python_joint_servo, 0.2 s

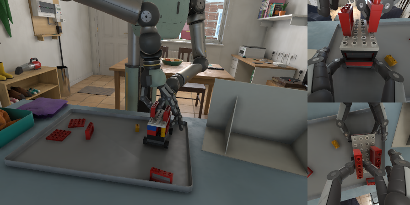R joints 86 60 -104 113 -67 -10 99, 475 -282 135, 10 9 -99, 73 67 14, 0, tips 0 -10 144, 23 78 145, 0 4 146, -23 78 145. L joints 16 9 -76 88 19 -27 107, 452 -222 48, 62 -65 -44, -74 -67 -7, 58, tips 0 40 145, 23 -77 145, 0 -36 147, -23 -78 145. Torso joints 787. Base. Camera 984 -638 410, -76 52 -38, 54 84 6
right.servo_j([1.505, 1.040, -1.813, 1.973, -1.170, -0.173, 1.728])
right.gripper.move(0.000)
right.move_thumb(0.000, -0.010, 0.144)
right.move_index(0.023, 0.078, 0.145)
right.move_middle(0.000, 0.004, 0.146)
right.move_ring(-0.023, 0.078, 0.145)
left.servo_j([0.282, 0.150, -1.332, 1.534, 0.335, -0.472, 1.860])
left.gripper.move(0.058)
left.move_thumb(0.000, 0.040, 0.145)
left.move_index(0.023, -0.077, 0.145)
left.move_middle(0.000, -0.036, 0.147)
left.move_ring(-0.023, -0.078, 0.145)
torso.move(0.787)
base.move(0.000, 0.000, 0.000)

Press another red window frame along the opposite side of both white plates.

right.servo_j([1.492, 1.045, -1.814, 1.970, -1.150, -0.181, 1.716])
right.move_thumb(0.000, 0.002, 0.139)
right.move_index(0.023, 0.079, 0.145)
right.move_middle(0.000, -0.014, 0.136)
left.servo_j([0.283, 0.149, -1.333, 1.531, 0.337, -0.474, 1.856])
left.gripper.move(0.043)
left.move_thumb(0.000, 0.021, 0.141)
left.move_index(0.023, -0.078, 0.145)
left.move_middle(0.000, -0.007, 0.139)
